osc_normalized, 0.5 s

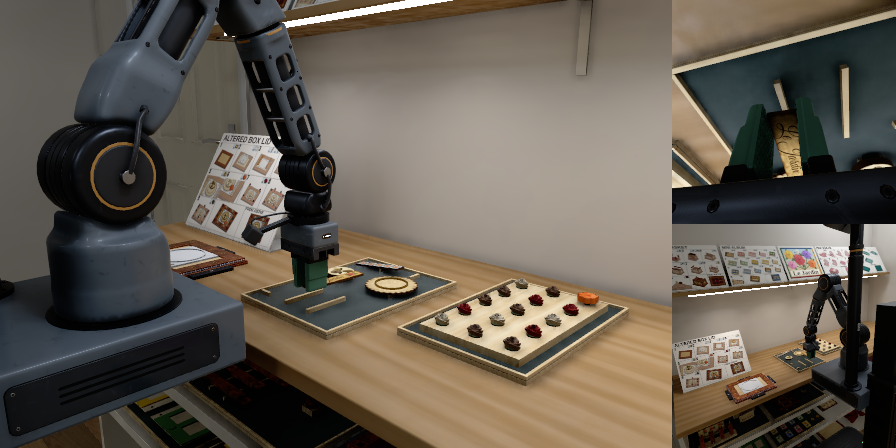R 393 20 864, 0 0 -100, 7 100 0, 22. Base. Camera -180 -663 1165, 66 71 -22, 73 -68 -1

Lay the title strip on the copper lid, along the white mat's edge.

[-0.075, 0.747, 0.060, -0.001, 0.008, 0.017, 0.56, 0.000, 0.000, 0.000]
